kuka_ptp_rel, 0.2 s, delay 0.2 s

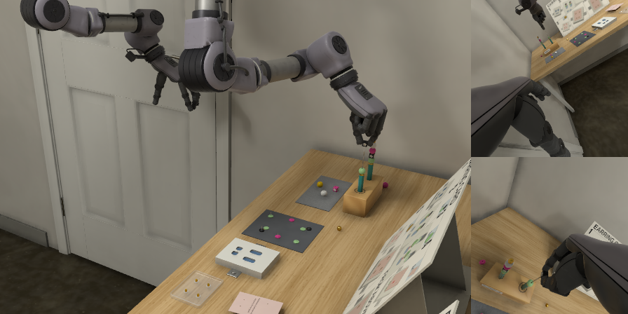R joints -22 14 109 -24 -81 84, 295 -437 183, 0 0 -100, 26 -97 0, 1, tips 15 33 124, 21 55 126, 5 45 64, -12 43 57, -28 39 52. L joints -43 -6 126 31 -68 -73, 160 156 136, 0 0 -100, -50 86 0, 96, tips 15 12 123, 26 -105 124, 5 -106 125, -16 -106 122, -40 -102 103. Torso joints 687. Base. Camera -699 -1166 699, 58 70 -42, 77 -64 1

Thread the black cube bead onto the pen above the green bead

R: PTP_REL {A1 0.37, A2 -0.95, A3 -1.12, A4 -1.39, A5 0.55, A6 0.40}
R: GRIP(0.0)
L: PTP_REL {A1 -0.03, A2 0.08, A3 0.02, A4 0.03, A5 0.02, A6 0.04}
